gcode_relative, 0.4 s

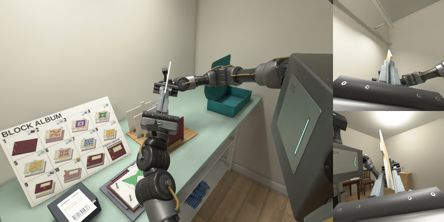R 534 -185 319, -30 91 29, 95 25 21, 22. L 487 -49 371, 7 -79 61, -95 -25 -21, 3. Base. Camera 299 459 620, 30 -82 -50, -95 -32 -5

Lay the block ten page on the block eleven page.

T1 G91 G1 X11.7 Y-31.6 Z-10.3 A-0.3 B-0.1 C-0.3 S21.7
T2 G91 G1 X0.0 Y0.0 Z0.0 A0.0 B0.0 C0.0 S0.3
